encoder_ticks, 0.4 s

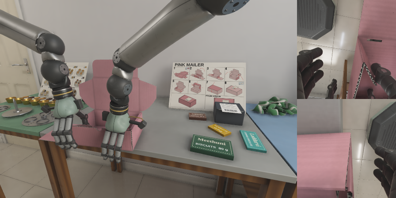R joints 81 32 -115 105 -53 -15 -29, 457 -101 793, 7 16 -99, -99 -14 -10, 100, tips 0 -60 145, 23 58 147, 0 58 147, -23 58 146. L joints 86 23 -114 111 -58 -13 4, 410 33 836, 1 -16 -99, 99 15 -1, 86, tips 0 54 145, 23 -50 147, 0 -50 147, -23 -50 147. Torso joints 774. Base. Camera 55 -365 1121, 90 32 -31, 33 -94 -2
2975,2407,737,3242,1450,1872,1713,100,0,-60,145,23,58,147,0,58,147,-23,58,146,3030,2306,751,3316,1394,1906,2091,86,0,54,145,23,-50,147,0,-50,147,-23,-50,147,774,0,0,2048

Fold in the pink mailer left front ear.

2966,2391,735,3202,1439,1918,1703,85,0,-53,147,23,58,147,0,58,147,-23,58,146,3032,2276,750,3324,1379,1903,2127,86,0,54,145,23,-50,147,0,-50,147,-23,-50,147,772,0,0,2048
